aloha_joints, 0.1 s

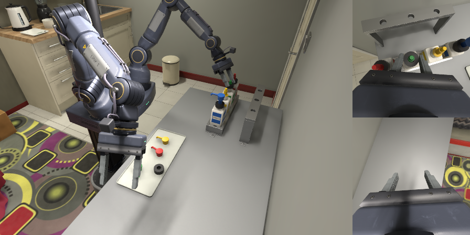R joints -9 21 -37 85 -44 49 69, 495 -538 265, 19 -59 -78, -95 -32 0, 72. L joints 17 24 13 101 -15 20 -21, 581 248 181, 58 -21 -79, -34 -94 0, 41. Torso joints 526. Base. Camera 766 -763 722, -35 71 -62, 90 44 0
[0.305, 0.422, 0.226, 1.757, -0.264, 0.356, -0.363, 0.37, -0.157, 0.374, -0.643, 1.480, -0.771, 0.848, 1.205, 0.65, 0.526, 0.000, 0.000, 0.000]

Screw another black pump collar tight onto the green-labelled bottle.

[0.306, 0.433, 0.224, 1.752, -0.266, 0.351, -0.364, 0.28, -0.157, 0.375, -0.643, 1.479, -0.771, 0.848, 1.205, 0.65, 0.526, 0.000, 0.000, 0.000]
